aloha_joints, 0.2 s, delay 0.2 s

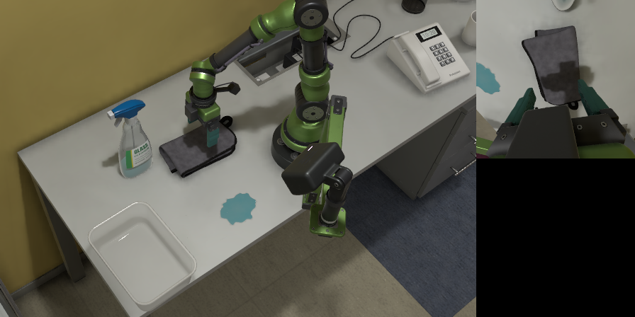R joints -7 5 2 133 -13 49 -46, 276 47 93, 0 0 -100, 67 -74 0, 86. Camera 119 1077 1404, 3 -59 -81, -99 -13 6
[-0.125, 0.079, 0.043, 2.329, -0.225, 0.855, -0.795, 0.91]

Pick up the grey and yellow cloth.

[-0.126, 0.293, 0.038, 2.346, -0.168, 0.587, -0.698, 0.49]
